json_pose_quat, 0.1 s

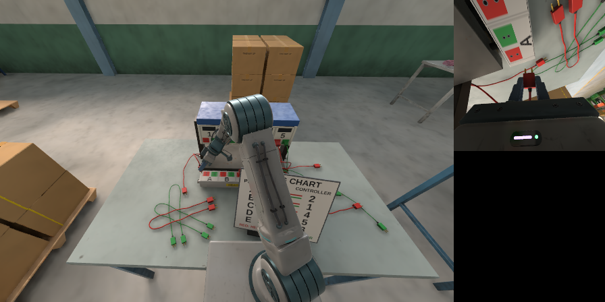R 517 293 136, -15 54 -83, -96 11 24, 24. Base. Camera 6 152 765, 71 1 -70, 1 -100 0
{"arm": {"position": [0.517, 0.293, 0.136], "rotation": [0.122, -0.612, 0.735, 0.266], "gripper": 0.024}, "base": [0.000, 0.000, 0.000]}

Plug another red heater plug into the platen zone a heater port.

{"arm": {"position": [0.528, 0.275, 0.148], "rotation": [0.217, -0.641, 0.686, 0.266], "gripper": 0.000}, "base": [0.000, 0.000, 0.001]}
